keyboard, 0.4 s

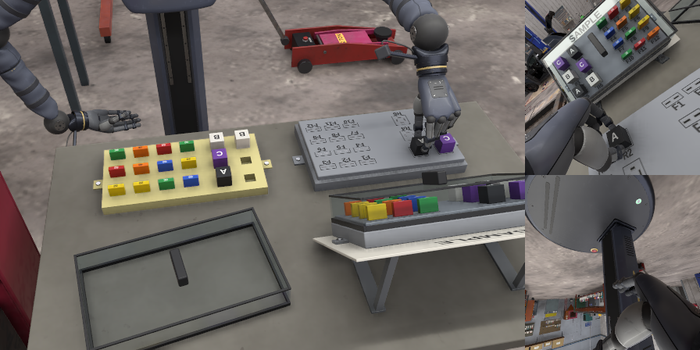R -411 1063 1322, 97 -20 15, 7 80 60, 96, tips 15 -12 123, 21 106 124, 4 106 125, -13 107 122, -28 104 102. L 339 739 849, -1 100 -6, -17 6 98, 13, tips 15 -27 124, 16 -65 125, 7 -45 63, -10 -42 56, -22 -42 51. Base. Camera 1666, 0 70 71, 100 0 0

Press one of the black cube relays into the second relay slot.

L> f5 x13
